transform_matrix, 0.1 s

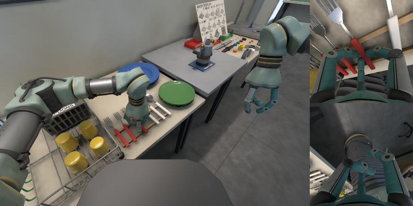R 426 -358 913, -34 0 -94, -94 0 34, 29, tips 0 25 110, 18 10 147, -18 11 146. L 444 77 773, -6 7 -100, 69 -72 -9, 14, tips 0 19 132, 12 -7 132, -10 -7 133. Base. Head 0 46. Camera 106 -2 1272, 69 0 -72, 0 -100 0
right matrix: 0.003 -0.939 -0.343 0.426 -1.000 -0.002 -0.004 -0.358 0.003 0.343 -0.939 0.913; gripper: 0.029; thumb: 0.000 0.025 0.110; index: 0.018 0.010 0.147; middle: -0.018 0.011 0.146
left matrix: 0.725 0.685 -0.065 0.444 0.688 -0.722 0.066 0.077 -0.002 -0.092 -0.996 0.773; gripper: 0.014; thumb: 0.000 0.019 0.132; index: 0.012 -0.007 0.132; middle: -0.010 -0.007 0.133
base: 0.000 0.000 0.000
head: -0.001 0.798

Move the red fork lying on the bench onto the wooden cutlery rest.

right matrix: 0.003 -0.939 -0.343 0.426 -1.000 -0.002 -0.005 -0.358 0.004 0.343 -0.939 0.913; thumb: 0.000 0.025 0.112; index: 0.018 0.011 0.146; middle: -0.018 0.010 0.146
left matrix: 0.726 0.685 -0.065 0.444 0.688 -0.723 0.066 0.077 -0.002 -0.092 -0.996 0.772; gripper: 0.011; thumb: 0.000 0.017 0.131; index: 0.012 -0.006 0.132; middle: -0.010 -0.005 0.132
